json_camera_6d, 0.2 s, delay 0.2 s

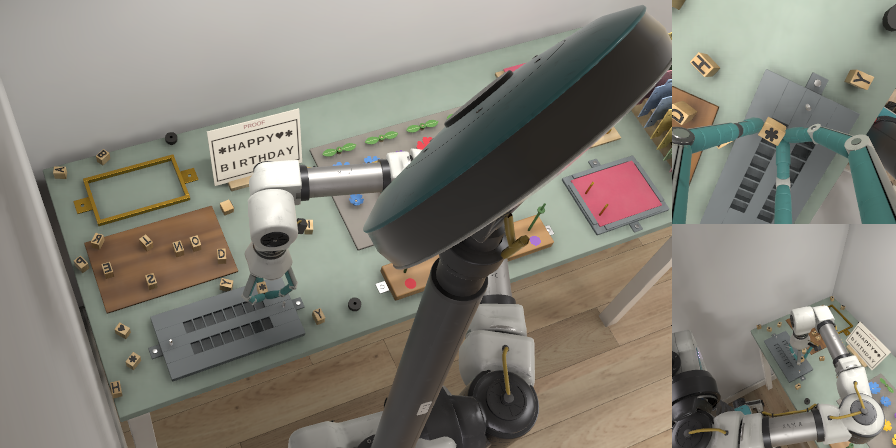R -138 135 1658, -12 48 87, 31 85 -43, 16, tips 0 -31 201, 6 2 199, -6 2 199. Base. Camera 1572, 11 -50 -86
{"arm": {"position": [-0.138, 0.135, 1.658], "rotation": [0.943, -0.218, 0.250, 0.310, 0.848, -0.430], "gripper": 0.016, "thumb": [0.000, -0.031, 0.201], "index": [0.006, 0.002, 0.199], "middle": [-0.006, 0.002, 0.199]}, "base": [0.000, 0.000, 0.000]}

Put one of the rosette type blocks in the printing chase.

{"arm": {"position": [-0.142, 0.149, 1.664], "rotation": [0.913, -0.289, 0.288, 0.390, 0.824, -0.410], "gripper": 0.001, "thumb": [0.000, -0.026, 0.200], "index": [0.004, -0.001, 0.198], "middle": [-0.004, -0.001, 0.198]}, "base": [0.000, 0.000, 0.000]}
